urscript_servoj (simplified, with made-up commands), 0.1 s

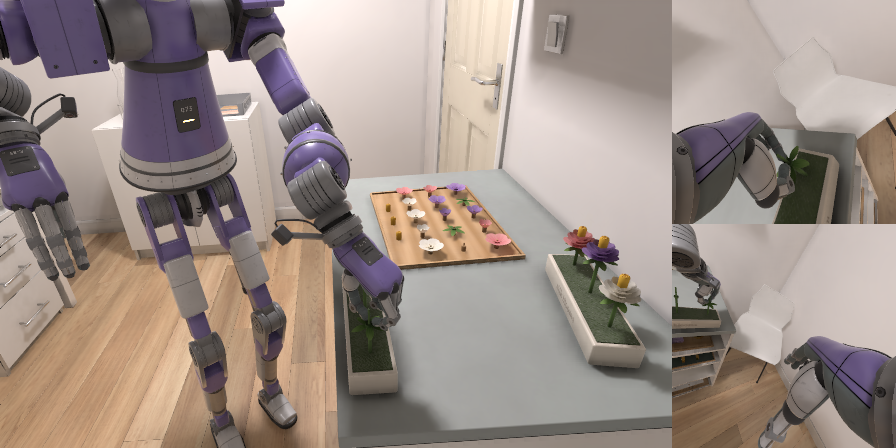R joints 1 96 -2 136 49 -53 63, 379 -302 273, 0 0 -100, 100 0 0, 96, tips 15 -12 123, 21 106 124, 4 106 125, -13 107 122. L joints 59 -1 -43 55 -2 -66 49, 619 28 100, 2 4 -100, -99 -17 -2, 0, tips 18 -34 106, 19 -56 108, 6 -43 68, -10 -41 60. Torso joints 507. Base. Camera 994 -301 542, -72 52 -47, 61 79 -6
right: servoj([0.0197, 1.6781, -0.0285, 2.3769, 0.8605, -0.9319, 1.1003])
right: rq_move(0)
right: set_thumb([0.015, -0.012, 0.123])
right: set_index([0.021, 0.106, 0.124])
right: set_middle([0.004, 0.106, 0.125])
right: set_ring([-0.013, 0.107, 0.122])
left: servoj([1.0296, -0.0106, -0.7419, 0.9685, -0.0304, -1.1462, 0.8634])
left: rq_move(255)
left: set_thumb([0.018, -0.034, 0.106])
left: set_index([0.019, -0.056, 0.108])
left: set_middle([0.006, -0.043, 0.068])
left: set_ring([-0.010, -0.041, 0.060])
set_torso([0.507])
set_base([0.000, 0.000, 0.0000])

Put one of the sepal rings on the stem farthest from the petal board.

left: rq_move(235)
left: set_thumb([0.018, -0.028, 0.107])
left: set_index([0.018, -0.063, 0.108])
left: set_middle([0.006, -0.043, 0.069])
left: set_ring([-0.010, -0.041, 0.062])
set_base([0.000, 0.000, 0.0001])
